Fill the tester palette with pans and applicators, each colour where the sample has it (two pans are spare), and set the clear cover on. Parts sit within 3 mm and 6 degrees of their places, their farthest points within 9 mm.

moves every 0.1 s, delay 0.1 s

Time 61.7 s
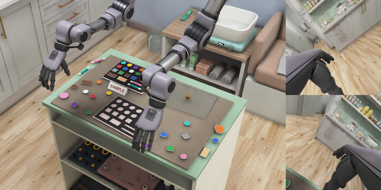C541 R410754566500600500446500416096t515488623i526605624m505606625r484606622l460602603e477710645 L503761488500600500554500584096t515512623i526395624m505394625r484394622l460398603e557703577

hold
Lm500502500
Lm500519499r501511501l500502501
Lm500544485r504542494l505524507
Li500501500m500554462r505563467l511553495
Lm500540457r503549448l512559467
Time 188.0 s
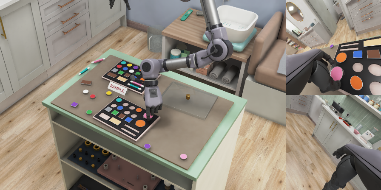C541 R465780788500600500403500523096t515488623i526605624m505606625r484606622l460602603e563737752 L509797557500600500488500599026t514482625i523427626m505455565r488458557l472461552e582719573

Lt500501500i500499500
Li500499500
L500500500t500503500i500496500
Lt500504500i500496500
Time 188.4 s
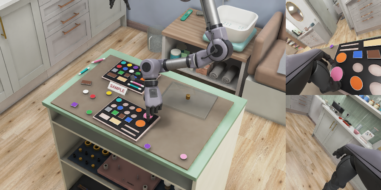C541 R465781788500600500403500523096t515488623i526605624m505606625r484606622l460602603e563737752 L509797557500600500488500599028t514484625i523425626m505455565r488458557l472461552e582719573

Lt500503500i500496500
Lt500501500
Lt500499500i500498500
Li500501500
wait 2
L500496500
L500491499t501498500i500502500m500501510r500502509l500502507
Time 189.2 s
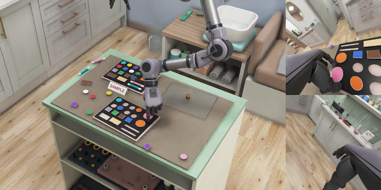C541 R465781788500600500403500523096t515488623i526605624m505606625r484606622l460602603e563737752 L509797557500600500488500599032t514485625i523422626m505455565r488458557l472461552e582718573

L500485492500499500500t501495500i500505500
L499482482500498500500
L498484467500496500500t500495500i500504500
L498488456500495500500t500496499i500504499m500500499r500499500
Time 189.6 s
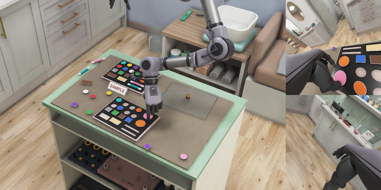C541 R465780788500600500403500523096t515488623i526605624m505606625r484606622l460602603e563737752 L508791552500600500486500599024t515481625i523427626m505456574r489460566l473463559e579708561

L498493449500494500500t500499500i500501500m500500499
L498497448500494500500t500499500i500502500
L498500447500493500500t500495499i499505499m500500499r500500498l500499499
L498503448500494500500t500499500i500499500m500500501r500501500l500499500
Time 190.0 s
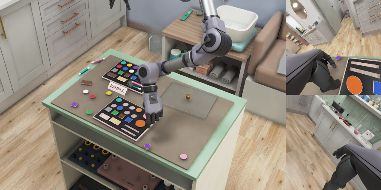C541 R465781788500600500403500523096t515488623i526605624m505606625r484606622l460602603e563737752 L508788531500600500478500598020t515479624i523430625m505456574r489459566l473463559e568691548

L498509456500495500500t500501500m500500501l500500501
L499514465500496499500r500500501
L500515480
L500513492499499500500
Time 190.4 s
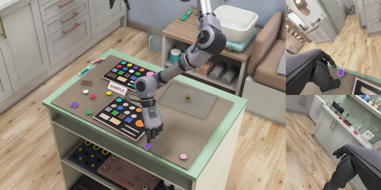C541 R465781788500600500403500523096t515488623i526605624m505606625r484606622l460602603e563737752 L507792514500600501471500596021t515478624i523428625m505456574r489460566l473462560e565695550

L500509499
L500507501
L500503500500500500500
hold
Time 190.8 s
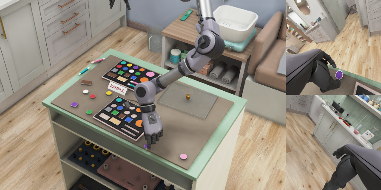C541 R465781788500600500403500523096t515488623i526605624m505606625r484606622l460602603e563737752 L507796513500600500470500596021t515478624i523428625m505456574r489460566l473462560e566700553

hold
hold
hold
L500503500
L500506499
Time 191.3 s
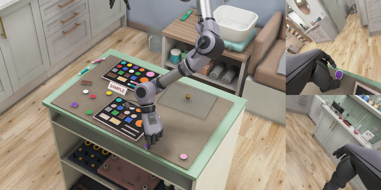C541 R465781788500600500403500523096t515488623i526605624m505606625r484606622l460602603e563737752 L507796513500600500470500596021t515478624i523428625m505456574r489460566l473462560e566700553

L500509499
L500510499t500498500i500501500
L500509500t500495500i500504500
L500506501
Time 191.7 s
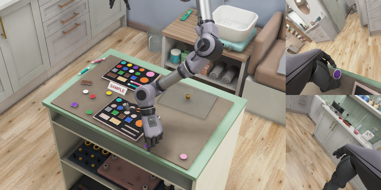C541 R465780788500600500403500523096t515488623i526605624m505606625r484606622l460602603e563737752 L507800513500600500470500596018t515476624i523430625m505456574r489460566l473462560e566705556

L500503500t500496500i500504500
Lt500497500i500504500
Lt500497500i500504500
Lt500499500i500501500
Lt501495499i500505499m500500498r500500499l500500498
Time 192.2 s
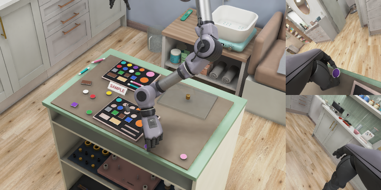C541 R465781788500600500403500523096t515488623i526605624m505606625r484606622l460602603e563737752 L507800513500600500470500596013t515473624i522434626m505456574r489460566l473462559e566706557

Lt501494498i500506498m500500497r500500497
L500497500t501492498i500508498m500500497l500500497
L500492501m500500497r500500497
L499484503500501500500m500500497r500500497l500500498
L497478509500502500500t501493499m500500497l500500498
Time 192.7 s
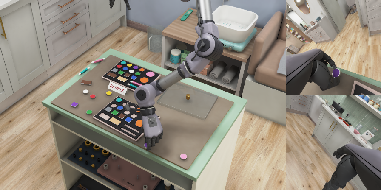C541 R465780788500600500403500523096t515488623i526605624m505606625r484606622l460602603e563737752 L507797514500600500471500596012t515472624i522434625m505456570r489460562l473462556e566702554

L493476524500504500500m500500497r500500497l500500498
L489477539500506500500
L486484549500508500500m500500497r500499498l500499498
L485489554500509499500
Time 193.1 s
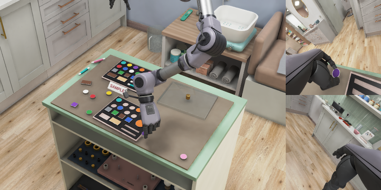C541 R465781788500600500403500523096t515488623i526605624m505606625r484606622l460602603e563737752 L503788527500600499479501598012t515472624i522434626m505456566r488459559l473462554e567695550

L484496555501509500500
L484499555501509500500m500499499r500499499l500499499
L484501555500509500500
L484502555500509500500
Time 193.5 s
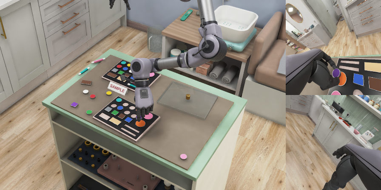C541 R465781788500600500403500523096t515488623i526605624m505606625r484606622l460602603e563737752 L497787549500600500491500600012t515472624i522434626m505455564r488458557l472461553e572712563

L484505555500510500500
L485508551500509500500
L489514539500507500500
L493517525
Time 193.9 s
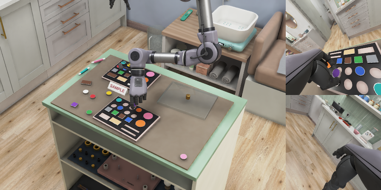C541 R465780788500600500403500523096t515488623i526605624m505606625r484606622l460602603e563737751 L490791571500600500504500600012t515472624i522434626m505455564r488458557l472461552e572730586

L497515511500502500500
L499510503
L500506500
L500503499
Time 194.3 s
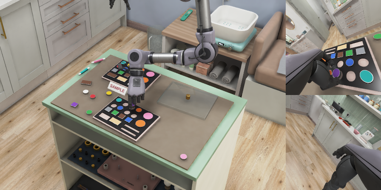C541 R465781788500600500403500523096t515488623i526605624m505606625r484606622l460602603e563737752 L490795573500600499505501600012t515472624i522434626m505455564r488458557l472461552e572732591

hold
hold
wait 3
L501501500
L501503501501500500500
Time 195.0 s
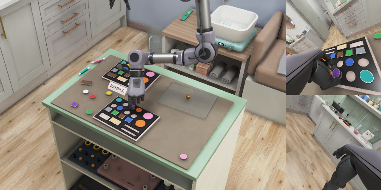C541 R465780788500600500403500523096t515488623i526605624m505606625r484606622l460602603e563737752 L490795572500600500505500600012t515472624i522434626m505455564r488458557l472461552e572732591

L501504501
L500505500t501495499i499505499
Lt501498500i500502500
L500502500t500501500i500499500
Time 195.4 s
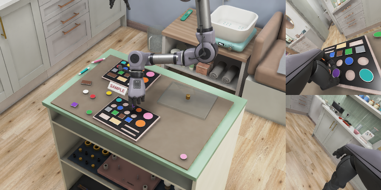C541 R465780788500600500403500523096t515488623i526605624m505606625r484606622l460602603e563737752 L490797573500600500505500600013t515473624i522434626m505455564r488458557l472461552e572733592

hold
Lt500501500i500499500
Li500498500
L500500500t500502500i500497500
L500500500500500500500t500502500i500496500
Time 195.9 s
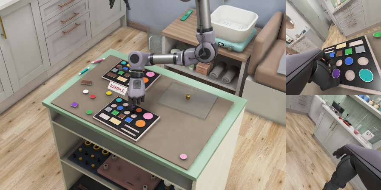C541 R465781788500600500403500523096t515488623i526605624m505606625r484606622l460602603e563737752 L490797573500600500505500600015t515474624i522433625m505455564r488458557l472461552e572733592

Lt500502500
Li500499500
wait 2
L500496500
L499491501t500502500i500499500
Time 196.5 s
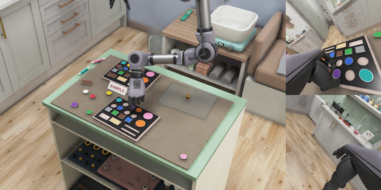C541 R465780788500600500403500523096t515488623i526605624m505606625r484606622l460602603e563737752 L490797573500600500505500600018t514476624i523430625m505455564r488458557l472461552e572732592

L494483505t500503500m500501504r500501504l500501503
L486479511i500499500m500500506r500501505l500501504
L474480521500499500500m500500506r500502506l500501505
L465485530500498500500m500500505r500501505l500501504
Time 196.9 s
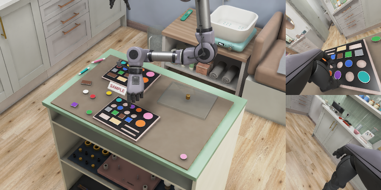C541 R465781788500600500403500523096t515488623i526605624m505606625r484606622l460602603e563737752 L486790575500600500505500600021t514479624i523429625m505456569r489459562l473462556e567734594

L459491535m500501504
L457496536500499500500t501500500
L458499534500499500500l500500501
L458499535500498500500m500500501
